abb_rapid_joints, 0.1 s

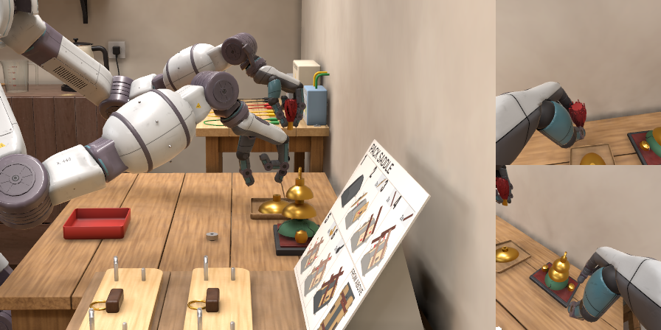R joints 45 39 -14 109 43 -75 23, 732 -277 191, 3 20 -98, 99 10 5, 28, tips 21 24 153, 22 91 155, 8 54 93. L joints 68 29 -34 95 39 -73 48, 856 112 254, 5 -40 -91, -100 -9 -1, 0, tips 22 -45 153, 24 -74 154, 9 -56 78. Torso joints 467. Base. Camera 492 -1942 590, 12 97 -22, 99 -12 0
T_ROB_R: MoveAbsJ [45.4,38.6,-13.9,109.1,42.6,-75.0,22.8], vmax, fine, tool0;
T_ROB_R: g_MoveTo 28.1;
T_ROB_R: Set_thumb [21.5,24.2,153.3];
T_ROB_R: Set_index [22.1,91.5,154.6];
T_ROB_R: Set_middle [8.2,54.0,92.9];
T_ROB_L: MoveAbsJ [67.9,29.0,-33.7,94.8,39.3,-72.6,47.8], vmax, fine, tool0;
T_ROB_L: g_MoveTo 0.0;
T_ROB_L: Set_thumb [21.7,-44.8,152.5];
T_ROB_L: Set_index [23.9,-74.2,154.1];
T_ROB_L: Set_middle [8.7,-56.0,78.5];
Set_torso [466.8];
Set_base [0.0,0.0,0.0];

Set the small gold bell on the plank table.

T_ROB_R: MoveAbsJ [44.8,36.1,-12.2,108.5,37.6,-74.9,30.2], vmax, fine, tool0;
T_ROB_R: g_MoveTo 26.7;
T_ROB_R: Set_thumb [21.5,25.3,153.3];
T_ROB_R: Set_index [22.1,88.2,154.6];
T_ROB_R: Set_middle [8.1,54.8,93.3];
T_ROB_L: Set_thumb [25.1,-64.9,145.5];
T_ROB_L: Set_index [27.0,-54.8,147.0];
T_ROB_L: Set_middle [8.7,-56.1,78.5];
